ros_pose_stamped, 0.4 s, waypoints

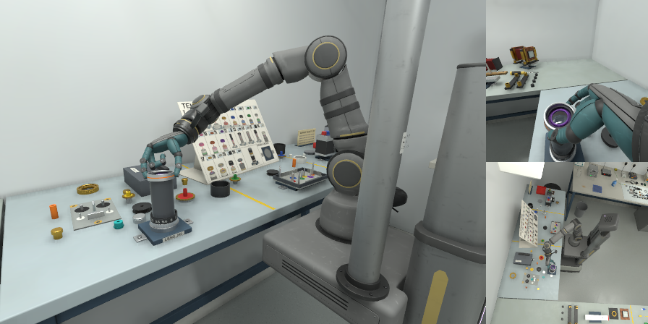R 299 378 134, -62 35 -70, 50 86 -1, 34, tips 14 7 104, 13 69 105, 5 38 52. Base. Camera -226 589 314, 74 -62 -27, -64 -77 2
pose: {position: {x: 0.2986, y: 0.3780, z: 0.1343}, orientation: {x: -0.242, y: -0.889, z: -0.095, w: 0.376}}
gripper: {position: 0.0341}
thumb: {thumb_x: 0.0136, thumb_y: 0.0069, thumb_z: 0.1042}
index: {index_x: 0.0128, index_y: 0.0694, index_z: 0.1053}
middle: {middle_x: 0.0054, middle_y: 0.0379, middle_z: 0.0522}
base: {forward: 0.0000, left: 0.0000, turn_left: 0.000}

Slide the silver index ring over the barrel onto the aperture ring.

pose: {position: {x: 0.2985, y: 0.3779, z: 0.0933}, orientation: {x: -0.242, y: -0.889, z: -0.095, w: 0.376}}
gripper: {position: 0.0188}
thumb: {thumb_x: 0.0137, thumb_y: 0.0211, thumb_z: 0.1028}
index: {index_x: 0.0138, index_y: 0.0558, index_z: 0.1037}
middle: {middle_x: 0.0054, middle_y: 0.0379, middle_z: 0.0521}
base: {forward: 0.0000, left: -0.0001, turn_left: 0.000}
